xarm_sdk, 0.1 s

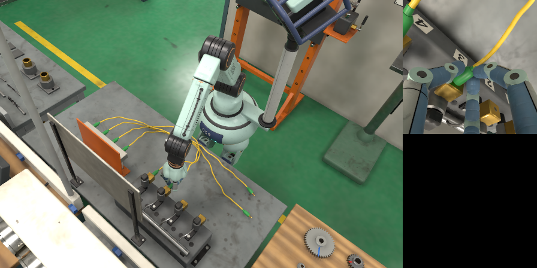R 481 110 971, 6 0 -100, -26 97 -2, 10, tips 0 -16 147, 9 7 144, -7 9 144. Base. Camera 980 515 2117, -53 -33 -78, -63 77 10
arm.set_servo_cartesian([480.7, 110.0, 970.8, -178.9, 3.5, -164.9])
arm.set_gripper_position(59)
arm.move_thumb(0.0, -15.8, 146.7)
arm.move_index(8.7, 7.4, 144.3)
arm.move_middle(-7.0, 9.4, 143.7)
base.move(0.0, 0.0, 0.0)

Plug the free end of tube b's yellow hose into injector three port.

arm.set_servo_cartesian([467.2, 110.1, 975.8, -178.9, 3.3, -164.8])
arm.set_gripper_position(200)
arm.move_thumb(0.0, -27.8, 146.7)
arm.move_index(24.7, 14.4, 146.3)
arm.move_middle(-24.0, 15.4, 146.7)
base.move(0.1, 0.0, 0.0)
